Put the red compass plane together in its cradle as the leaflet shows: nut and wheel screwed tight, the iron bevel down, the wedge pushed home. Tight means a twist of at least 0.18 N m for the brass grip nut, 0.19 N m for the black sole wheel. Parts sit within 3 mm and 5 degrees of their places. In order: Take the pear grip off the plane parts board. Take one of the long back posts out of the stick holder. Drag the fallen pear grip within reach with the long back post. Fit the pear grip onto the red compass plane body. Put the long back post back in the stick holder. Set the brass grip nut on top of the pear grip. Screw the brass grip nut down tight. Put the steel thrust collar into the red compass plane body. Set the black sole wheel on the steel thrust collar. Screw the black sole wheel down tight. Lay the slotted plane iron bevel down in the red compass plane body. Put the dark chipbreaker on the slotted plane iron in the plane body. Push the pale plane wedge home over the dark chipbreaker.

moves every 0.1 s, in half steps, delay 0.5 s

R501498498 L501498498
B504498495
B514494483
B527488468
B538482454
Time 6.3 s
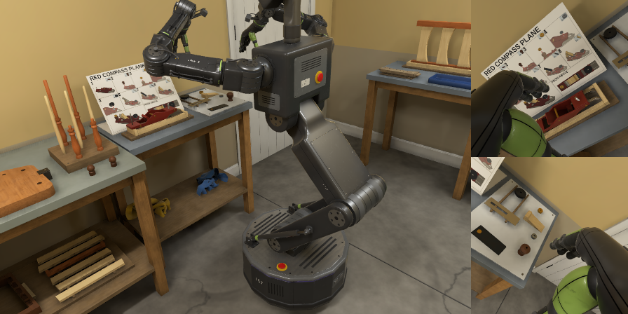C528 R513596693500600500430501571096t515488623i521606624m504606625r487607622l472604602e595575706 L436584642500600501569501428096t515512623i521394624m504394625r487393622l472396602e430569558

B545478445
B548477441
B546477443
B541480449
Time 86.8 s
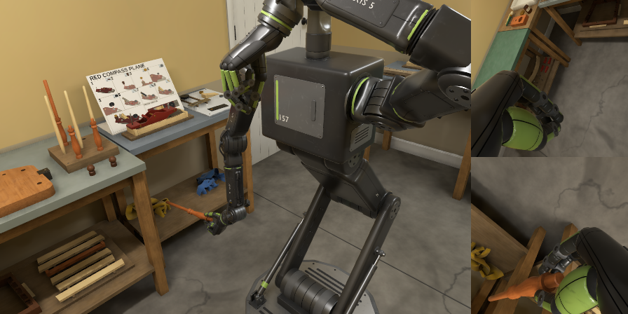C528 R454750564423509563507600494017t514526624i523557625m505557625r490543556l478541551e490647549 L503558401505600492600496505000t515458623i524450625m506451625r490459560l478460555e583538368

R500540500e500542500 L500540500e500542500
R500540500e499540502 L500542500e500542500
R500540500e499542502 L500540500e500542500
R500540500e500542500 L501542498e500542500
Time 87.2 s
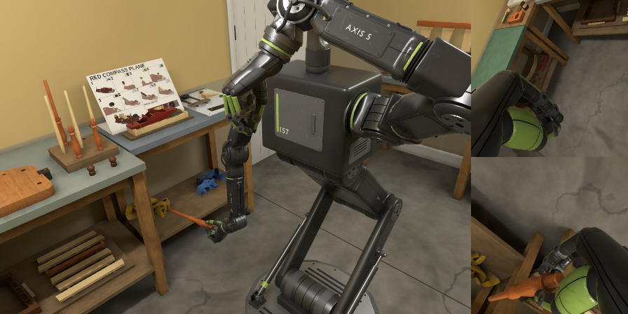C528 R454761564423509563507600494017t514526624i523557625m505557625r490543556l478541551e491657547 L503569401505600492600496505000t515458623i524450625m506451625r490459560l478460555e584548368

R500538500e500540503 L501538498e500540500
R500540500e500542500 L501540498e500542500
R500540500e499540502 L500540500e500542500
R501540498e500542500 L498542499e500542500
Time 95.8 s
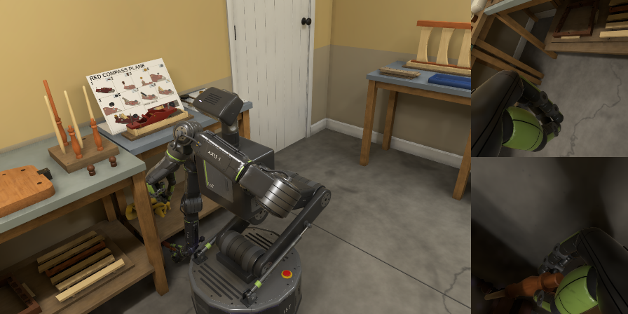C528 R388847628422503563502600498017t515526624i523557625m507558625r490543556l478541551e433746592 L438648466505599491600496505000t515458623i524450625m506451625r490459560l478460555e520630431

hold
hold
hold
hold
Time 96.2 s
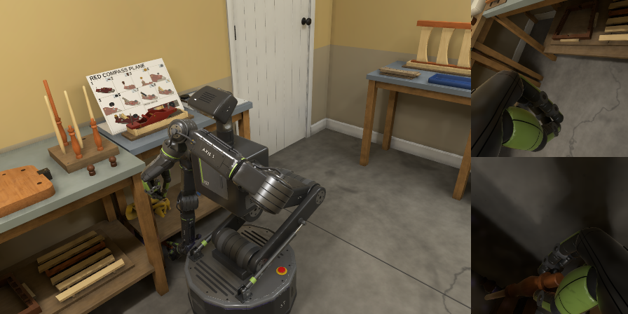C528 R384846631422503563502600498017t515526624i523557625m507558625r490543556l478541551e428746597 L436648469505600492600496505000t515458623i524450625m506451625r490459560l478460555e516630436

hold
B500497500
B501494500
B501491500
B501488500
B501487500
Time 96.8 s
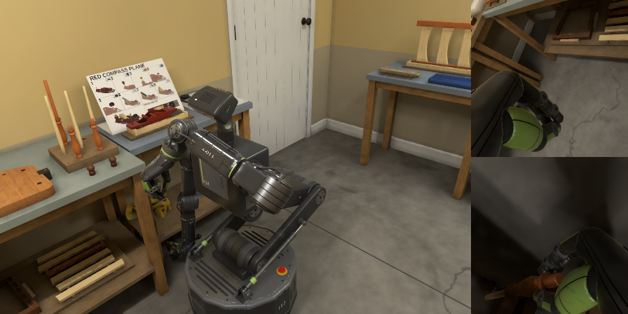C528 R385846631422503563502600498017t515526624i523557625m507558625r490543556l478541551e428746597 L435648469505600491600496505000t515458623i524450625m506451625r490459560l478460555e515630436

B501486500
B501486500
B501486500
B501487500
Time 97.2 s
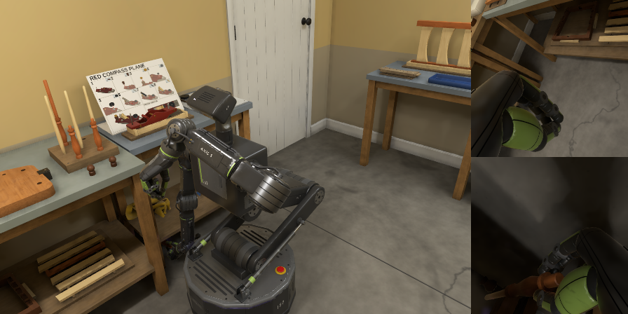C528 R383846632422503563502600498017t515526624i523557625m507558625r490543556l478541551e427746599 L434648470505600492600496505000t515458623i524450625m506451625r490459560l478460555e514630437

B501489500
B501492500
B501495500
hold
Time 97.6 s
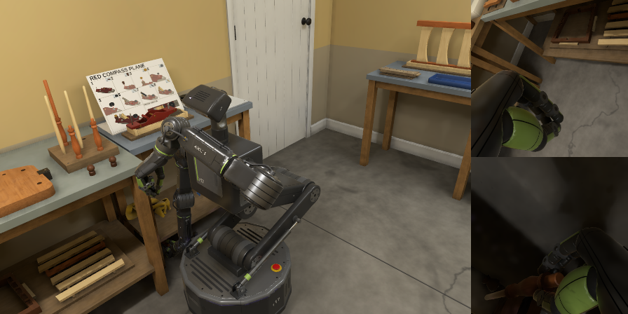C528 R378846637422503563502600498017t515526624i523557625m507558625r490543556l478541551e422746603 L429648475505600491600496505000t515458623i524450625m506451625r490459560l478460555e509630441

hold
hold
R500500500
R494502501
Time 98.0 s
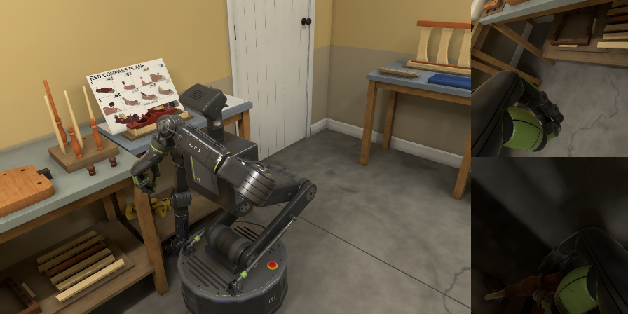C528 R375846640422503563502600498017t515526624i523557625m507558625r490543556l478541551e419746606 L426648478505600491600496505000t515458623i524450625m506451625r490459560l478460555e505630445

R490502500498500499500
R492502501
R495502504500500497500
R498502503500500497500e495498504
